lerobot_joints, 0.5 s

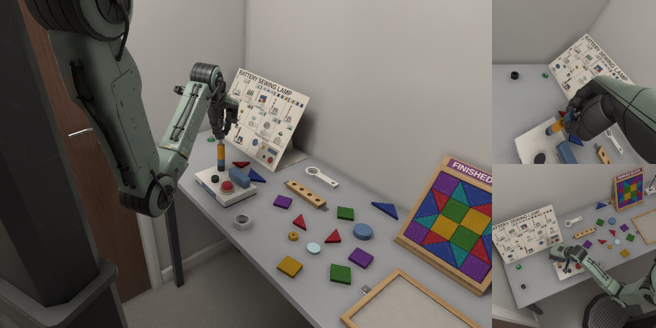R joints -5 3 124 1 -90 -1, 558 71 186, 2 1 -100, 99 12 2, 16, tips 19 36 148, 32 70 150, 8 72 150, -14 52 68. Torso joints 785. Base. Camera -281 -465 704, 74 39 -54, 47 -88 2
{"j1.pos": -5.5, "j2.pos": 3.4, "j3.pos": 124.2, "j4.pos": 1.4, "j5.pos": -89.6, "j6.pos": -0.9, "grip.pos": 14, "thumb_x.pos": 18.9, "thumb_y.pos": 35.6, "thumb_z.pos": 148.3, "index_x.pos": 31.7, "index_y.pos": 69.8, "index_z.pos": 150.0, "middle_x.pos": 7.7, "middle_y.pos": 71.8, "middle_z.pos": 149.6, "ring_x.pos": -13.7, "ring_y.pos": 52.1, "ring_z.pos": 67.8, "t1.pos": 784.8, "forward.pos": 0.0, "left.pos": 0.0, "turn_left.pos": 0.0}

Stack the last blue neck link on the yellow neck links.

{"j1.pos": -5.5, "j2.pos": 1.4, "j3.pos": 121.6, "j4.pos": 1.4, "j5.pos": -84.6, "j6.pos": -1.0, "grip.pos": 1, "thumb_x.pos": 22.9, "thumb_y.pos": 50.6, "thumb_z.pos": 144.3, "index_x.pos": 29.4, "index_y.pos": 60.6, "index_z.pos": 147.1, "middle_x.pos": 7.5, "middle_y.pos": 66.9, "middle_z.pos": 147.5, "ring_x.pos": -13.7, "ring_y.pos": 52.1, "ring_z.pos": 67.8, "t1.pos": 784.9, "forward.pos": 0.0, "left.pos": 0.0, "turn_left.pos": 0.0}
